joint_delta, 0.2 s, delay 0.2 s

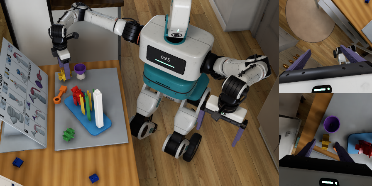R joints 128 87 -108 109 98 -108 -125, 350 -457 74, 0 0 -100, 54 84 0, 83. L joints -32 146 46 55 130 -112 10, 473 371 305, 0 0 -100, 0 -100 0, 128. Torso joints 195. Base. Camera 1254 446 1352, -58 -30 -76, -50 86 4

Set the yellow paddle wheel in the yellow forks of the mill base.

R468516486517478540497469 B500500500
